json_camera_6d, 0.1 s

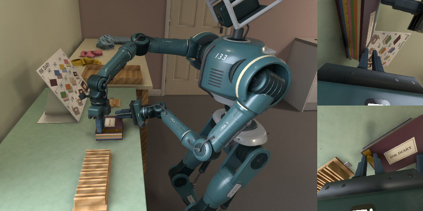R -250 98 1002, -5 89 45, 21 -43 88, 19. L -194 43 1117, -98 10 20, -17 -89 -42, 11. Base. Camera 604, 5 -89 -45
{"right": {"position": [-0.250, 0.098, 1.002], "rotation": [-0.977, -0.134, 0.166, 0.208, -0.431, 0.878], "gripper": 0.019}, "left": {"position": [-0.194, 0.043, 1.117], "rotation": [-0.136, 0.443, -0.886, -0.173, -0.891, -0.419], "gripper": 0.011}, "base": [0.000, 0.000, 0.000]}

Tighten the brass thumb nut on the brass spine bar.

{"right": {"position": [-0.250, 0.098, 1.002], "rotation": [-0.765, -0.325, 0.556, 0.642, -0.311, 0.701], "gripper": 0.009}, "left": {"position": [-0.195, 0.048, 1.118], "rotation": [-0.134, 0.444, -0.886, -0.186, -0.889, -0.418], "gripper": 0.012}, "base": [0.000, 0.000, 0.000]}
